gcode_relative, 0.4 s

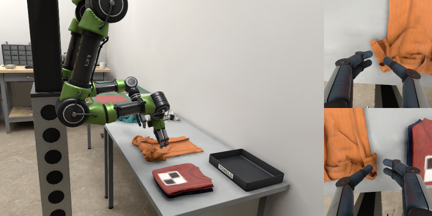R 348 -136 902, 24 0 -97, 0 -100 0, 22, tips 0 -20 145, 12 20 146, -12 19 146. L 352 136 903, 24 0 -97, -1 -100 0, 24, tips 0 21 145, 12 -20 146, -12 -21 146. Base. Camera -108 -1109 1372, 40 87 -27, 91 -41 5

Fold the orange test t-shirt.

T1 G91 G1 X76.0 Y19.4 Z-11.1 A0.3 B2.9 C0.0 S24.0
T1 M100 (thumb) 0.0 -0.1 1.3
T1 M100 (middle) 0.0 0.4 1.1
T2 G91 G1 X74.5 Y-21.2 Z-10.8 A0.3 B2.7 C-0.2 S25.9
T2 M100 (thumb) 0.0 -0.6 0.6
T2 M100 (index) 0.0 -0.6 1.0
T2 M100 (middle) 0.0 0.5 1.0
